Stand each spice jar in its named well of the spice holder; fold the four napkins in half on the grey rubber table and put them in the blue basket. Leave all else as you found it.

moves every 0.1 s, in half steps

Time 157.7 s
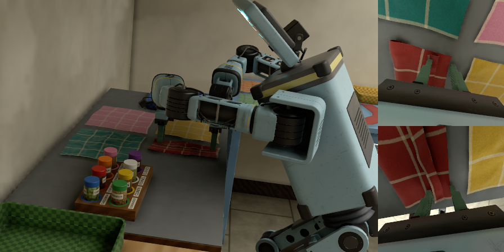C520 R543675670500600500510500600040e574599738 L492676676500600500509500600040e508611601

R502502516 L502500516500500500496
R502500514500500500496 L502500516500500500495
R502500514 L502500514500500500496
R500500514500500500496 L500500512500500500495
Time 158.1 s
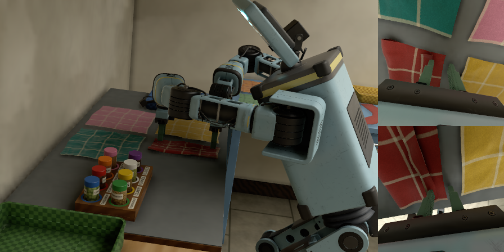C520 R543675673500600500510500600032e576600740 L492676679500600500509500600032e510612605

R500500514 L502500514
R502500514500500500496 L502500514500500500496
R502500514 L502500514
R502500514500500500496 L502500514500500500496
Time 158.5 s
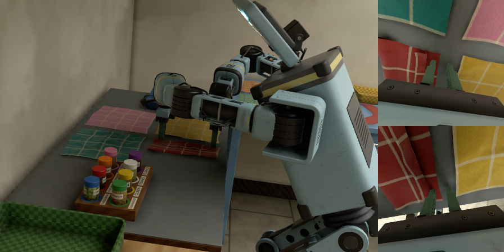C520 R544675676500600500510500600024e579600742 L493676682500600500509500600024e512612608

R502500514 L500500514
R500500514 L502500514
hold
hold
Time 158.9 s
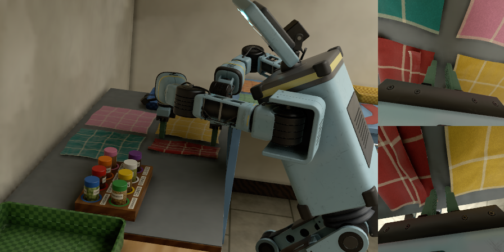C520 R544675679500600500510500600020e581600744 L493676685501600500509500600020e514612611

R500500500
hold
L500500502
hold
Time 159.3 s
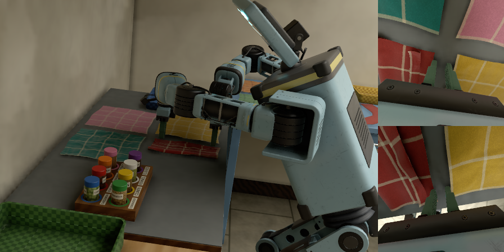C520 R544675679500600500510500600020e581600744 L493676685500600500509500600020e514612611

R500496498 L500496498
R501490496 L499490494
R498482488500500500503 L498480488502500500503
R497470477 L499470480
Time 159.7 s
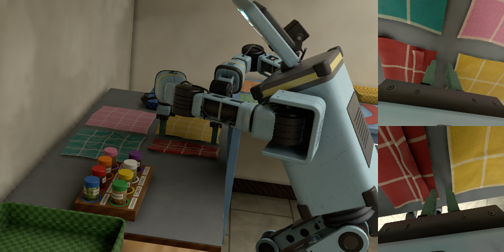C520 R544672677500600500510500600023e580599743 L493673683500600501509499600023e512611610

R495470465500500500505 L497470463500500500500
R495480449 L495480445
R494492439 L493494434500500500504
R493500434e454494450 L491502432
